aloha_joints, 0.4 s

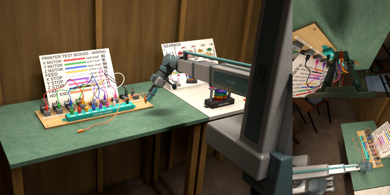R joints 0 82 116 116 29 -74 -79, 770 103 899, 16 46 -87, -95 30 -1, 13. Torso joints 708. Base. Camera -798 1046 1691, 79 -47 -40, -49 -87 4
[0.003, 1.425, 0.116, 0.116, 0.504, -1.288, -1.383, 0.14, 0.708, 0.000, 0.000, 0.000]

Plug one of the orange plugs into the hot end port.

[0.082, 1.410, 0.158, 0.158, 0.656, -1.205, -1.329, 0.00, 0.708, 0.000, 0.000, 0.000]
